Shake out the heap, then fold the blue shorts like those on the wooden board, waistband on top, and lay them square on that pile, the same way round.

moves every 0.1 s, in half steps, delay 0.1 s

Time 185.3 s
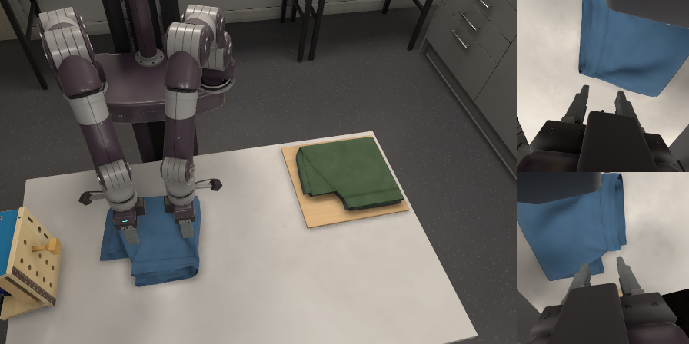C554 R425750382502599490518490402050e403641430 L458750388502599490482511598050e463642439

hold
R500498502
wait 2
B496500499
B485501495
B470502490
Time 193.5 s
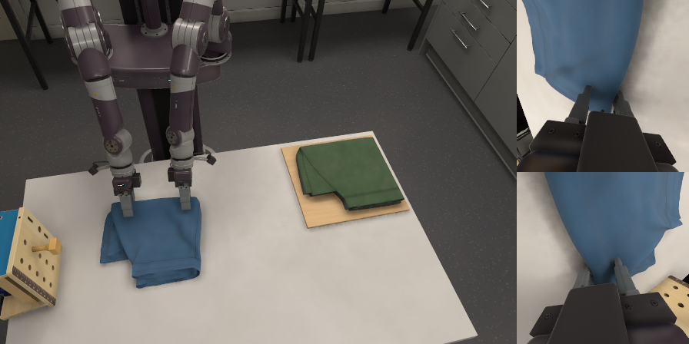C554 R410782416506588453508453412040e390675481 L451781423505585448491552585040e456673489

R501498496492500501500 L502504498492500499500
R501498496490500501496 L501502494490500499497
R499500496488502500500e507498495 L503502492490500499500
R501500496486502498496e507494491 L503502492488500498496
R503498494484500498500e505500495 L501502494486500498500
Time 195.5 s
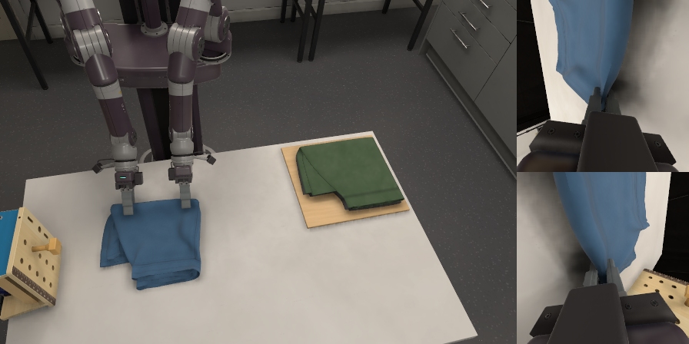C554 R410780413507570429506429430017e393676481 L451779420508570429492572569012e454675487

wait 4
L500498500
hold
L500500500
hold
hold
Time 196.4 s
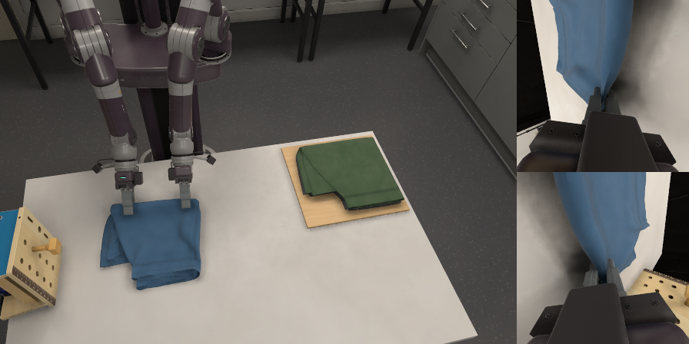C554 R410780413507570429506429430017e393676481 L451779420508570429492571570011e454675487

hold
R500480498498500502500 L500482498498502500500
R501460494496500501500 L501464494496502499500
R501448492496500499500 L501452492494502499500
R500444488494500499500 L502446488494502499500
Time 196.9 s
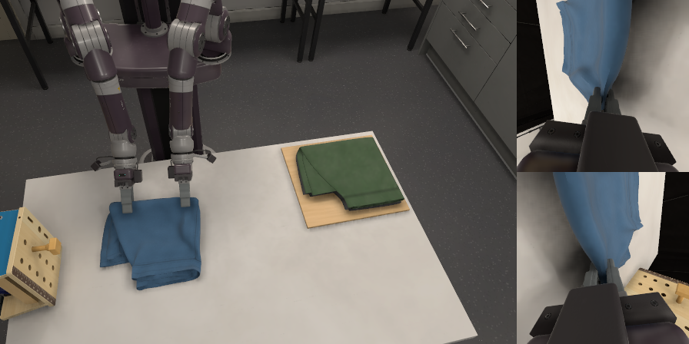C554 R411773412507569428507427431017e392671482 L452773419507568427493573568011e455671488

R501438480494500499500 L503438480494500499500
R502430474492500499500 L504432472492500499500
R502424468490500499500 L503426466490500499500
R503422464490502499500 L503420464490500499500
R504418460490502501500 L504418460490500499500
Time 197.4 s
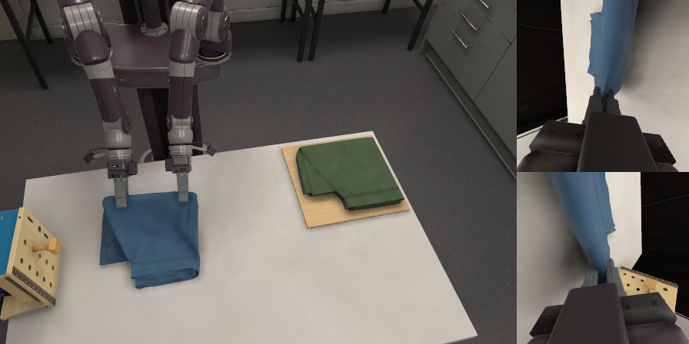C554 R411752403508563423506422437017e390660485 L452752410507562422495578562011e457660492

R502418458490500501500 L504418456490500499500
R502418456490500499500 L504420456490500501500
R502416456490500499500 L504416454490500499500
R504414458490500501500 L504414456492498499500
R504414460490500501500 L504414460492498499500
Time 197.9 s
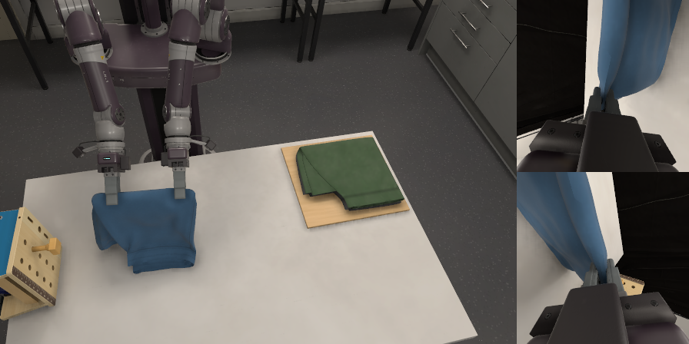C554 R412733392508557418506418444017e388650485 L454733399508556418495583556011e458650493

R503416462492502499500 L503416462492500499500
R503420464492502499500 L503420464492500499500
R503422466492500499500 L503424466492500499500
R502428470494500499500 L502428470494500499497
R502432474494500499500 L502432474494500499500
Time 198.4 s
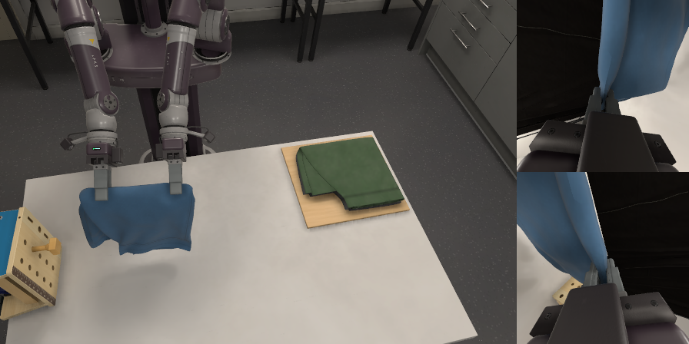C554 R413710381508551415505414449017e387641485 L455710389508551414495586551011e459641493

R503440478 L503440478494500499500
R502462488496500499500 L502462488
L501486496
R500496502
hold
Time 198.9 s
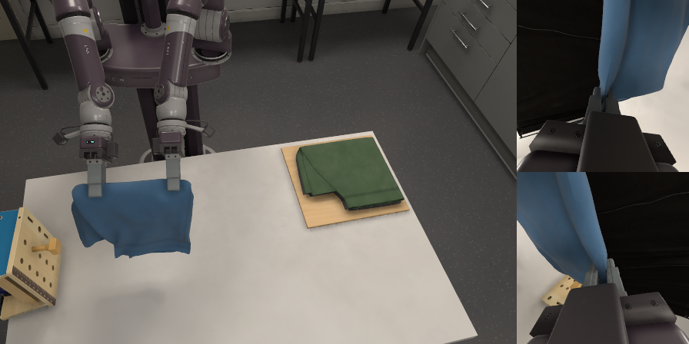C554 R413704379508549414504413451017e387638484 L455704386508549413496587549011e460638493

hold
hold
hold
hold
R499496504
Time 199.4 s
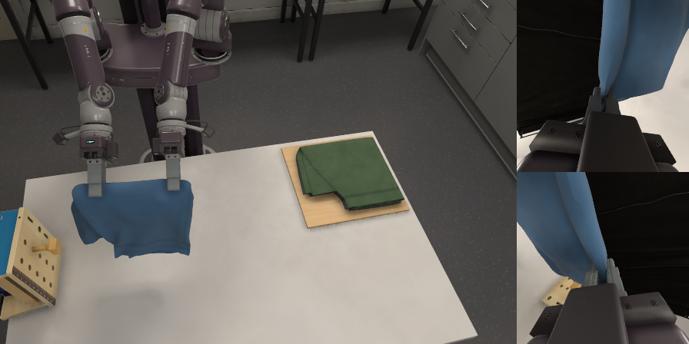C554 R414704379508549413504413451017e387638484 L455704386508549413496587549011e460638493

hold
hold
hold
hold
hold
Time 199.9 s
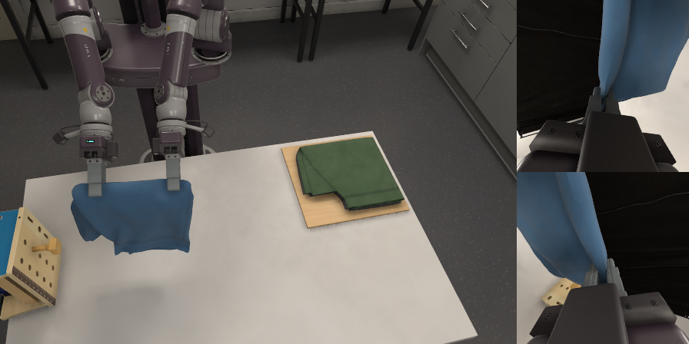C554 R414704379508549414504413451017e387638484 L455704386508549413496587549011e460638493

hold
hold
hold
hold
hold
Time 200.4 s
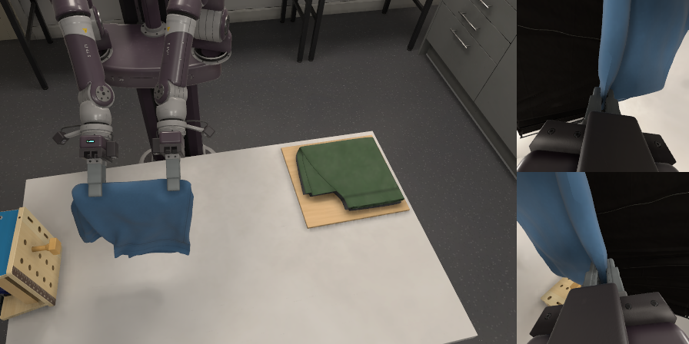C554 R414704379508549414504413451017e387638484 L455704386508549413496587549011e460638493

hold
hold
hold
hold
hold
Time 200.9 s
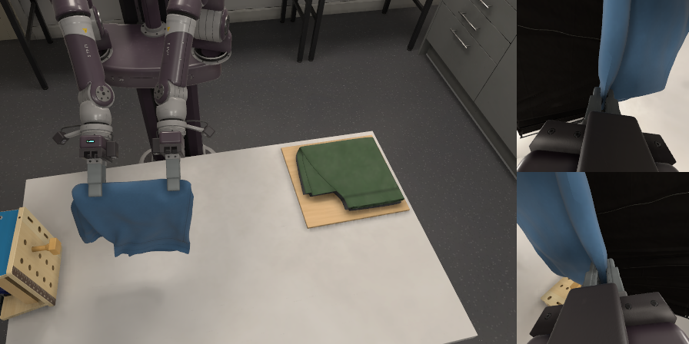C554 R414704379508549414504413451017e387638484 L455704386508549413496587549011e460638493

hold
hold
hold
hold
hold
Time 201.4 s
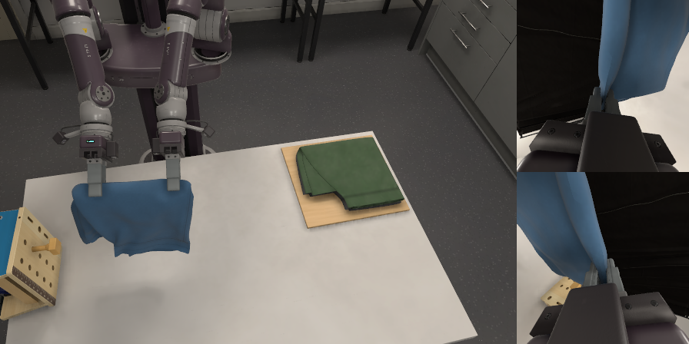C554 R414704379508549414504413451017e387638484 L455704386508549413496587549011e460638493

hold
hold
hold
hold
hold
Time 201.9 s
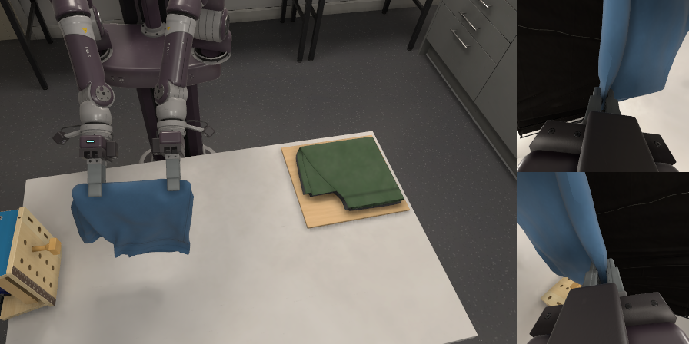C554 R414704379508549414504413451017e387638484 L455704386508549413496587549011e460638493

hold
B500501500
B498506500
B497513501
B495520502
L507496505 B494526502
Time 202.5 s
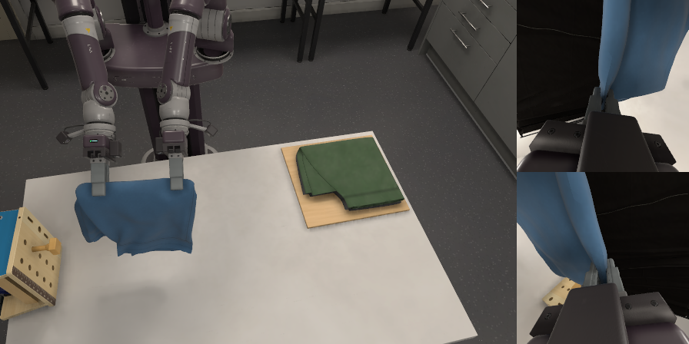C554 R418704380509549414504413451017e392638486 L459704388509549413496587549011e465638495

B492533502
B491540503
B489546504
B488551504
B486555504
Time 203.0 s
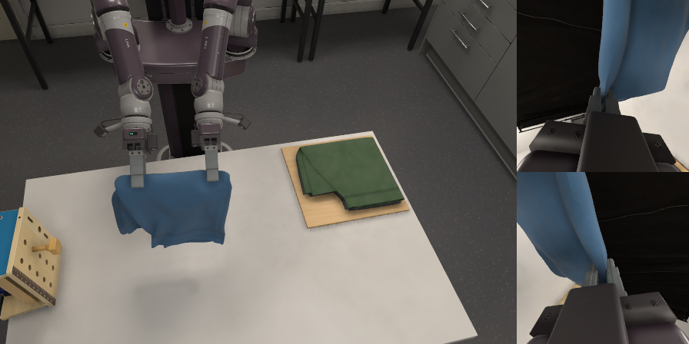C554 R442704388510549414505413451017e414638493 L483704396510549414495587549011e487637503

B486559504
B485564504
B484567505
B483569505
B483570505
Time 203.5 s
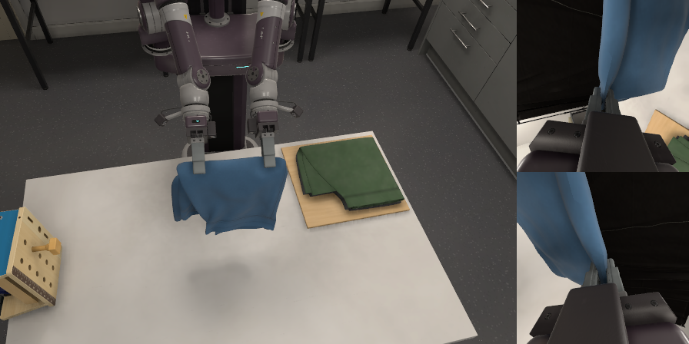C554 R482704401511549414506413451017e448638505 L523704410511549414494587549011e521637516

B483571505
B483570505
B483570505
B484569506
B485566505
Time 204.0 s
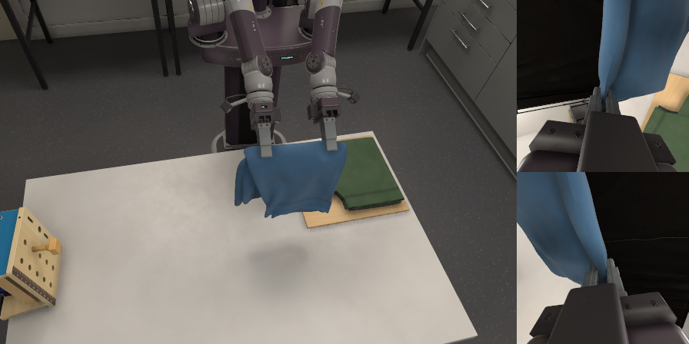C554 R522704415513549414507413451017e486638518 L563704425513549414493587549011e558638530

B485564505
B485560504
B486556504
B487552504
B489546504
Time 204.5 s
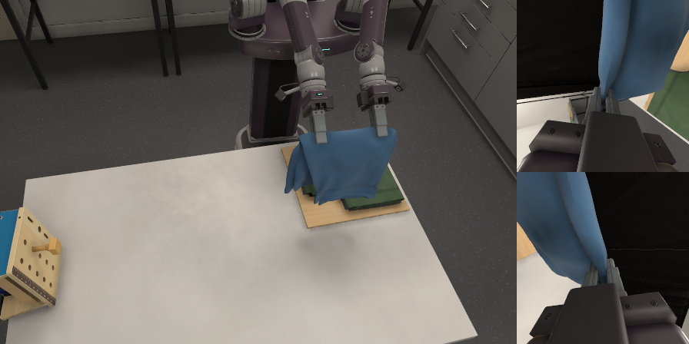C554 R551704427514549414508413451017e517638530 L592704436514549414492587549011e589638543

B491541503
B492534502
B493528502
B495521502
B497514501
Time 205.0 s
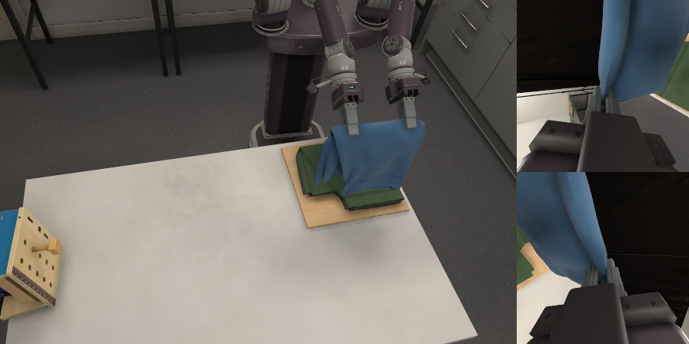C554 R570704434515549414508413451017e534638536 L611704444515549414492587548011e606638551

B499506500
hold
hold
hold
hold
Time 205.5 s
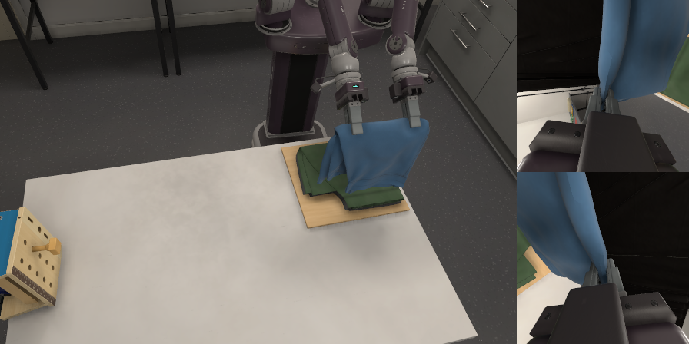C554 R570704433515549414508413451017e536638537 L611704444515549414492587549011e608638551

hold
hold
hold
hold
hold
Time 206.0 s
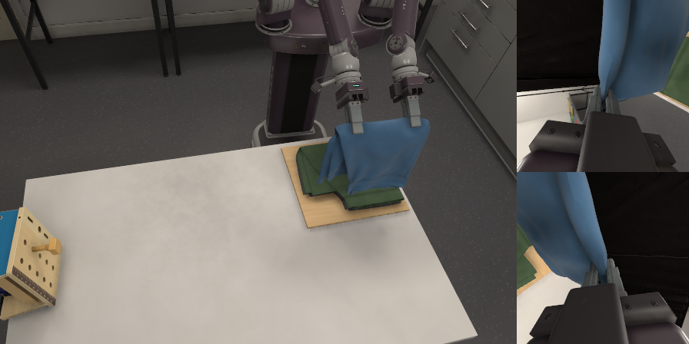C554 R570704434515549414508413451017e536638537 L611704444515549414492587549011e608638551

hold
hold
hold
hold
hold
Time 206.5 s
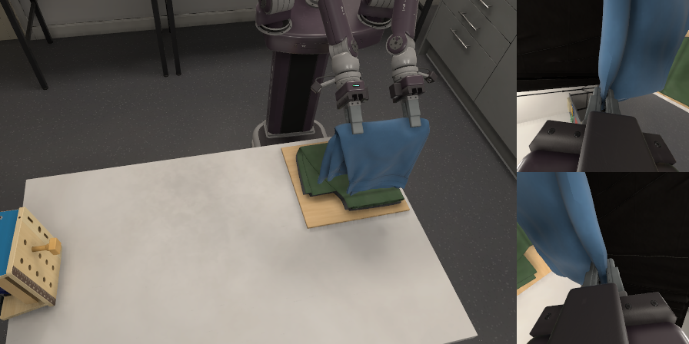C554 R570704434515549414508413451017e536638537 L611704444515549414492587549011e608638551

R500500498 L500500498
R506510475 L506510475
R511522451 L513522451
R511534449 L513534447
R510536461 L510540461500500500500
R505536480 L505538480
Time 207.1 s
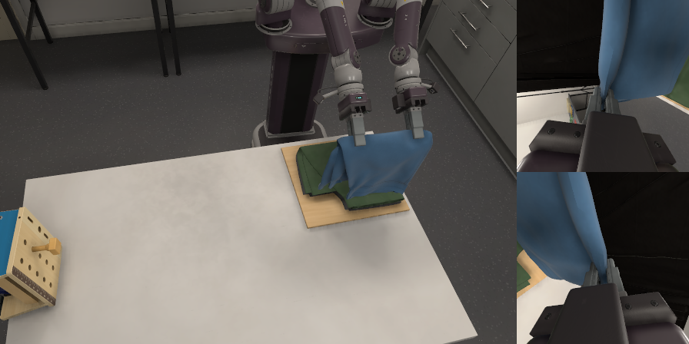C554 R573712423515550415508413451017e539645528 L613711433515550415492587549011e608645541

R503538496500500500500 L503538496500500500500
R498546514 L498546514
R494556529 L496556532
R491560547502500500500 L491560549502500500500
R490556559 L489556561
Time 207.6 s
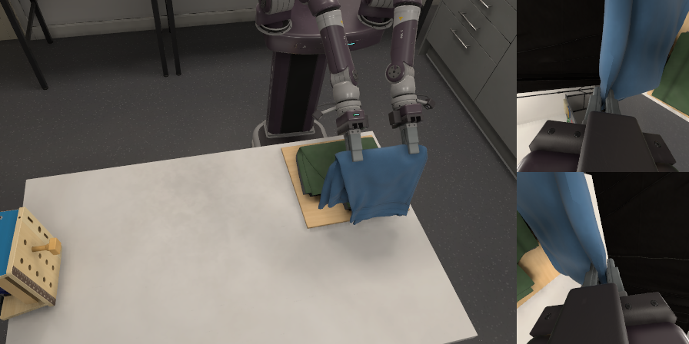C554 R572726428515551415509414450017e539655529 L613726438515551415491586550011e608654542

R487544567502500500500 L489546567502500500500
R488538573504500501500 L486538571504500501500
R487534575506500501500 L485532575506500501500
R486532571 L488530573
R492518545504500501500 L493518548
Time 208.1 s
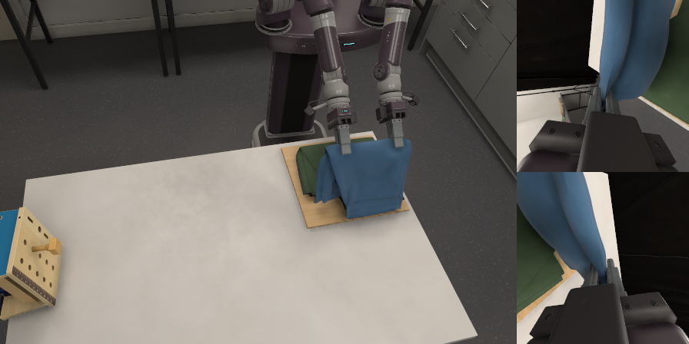C554 R569735445515553417509415447017e537656539 L610735455514553417491584553011e607656552

R498504518 L498506516502500500500
R500500502 L500500500
hold
hold
hold
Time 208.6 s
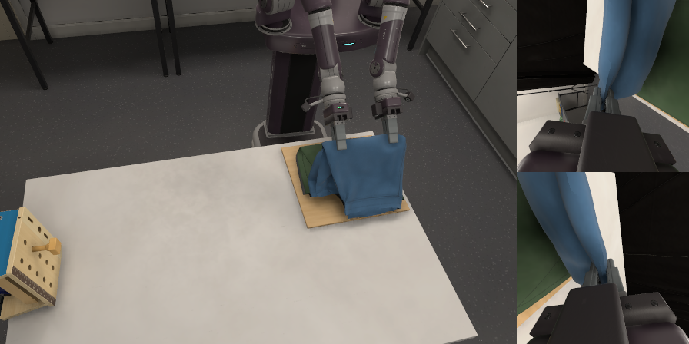C554 R568737448515555418509416446017e536656540 L609737458514554417491584554011e607656553

L499496504
R500496502 L499496504
R500496502
L500496502
hold
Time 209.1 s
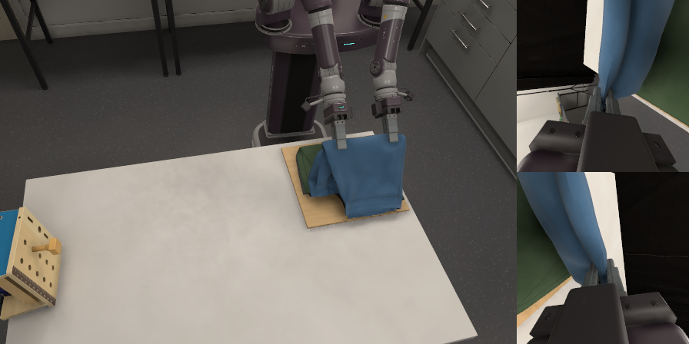C554 R568737448515555417509416446017e536656540 L609737458514554417491584554011e607655553

hold
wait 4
R493518535502500500500 L495518536502500500500
R488540569506500501500 L488540569506500501500
R487548577506500501500 L485548579506500501500
R488550569506500501500e501504510 L488548571506500501500e482476457
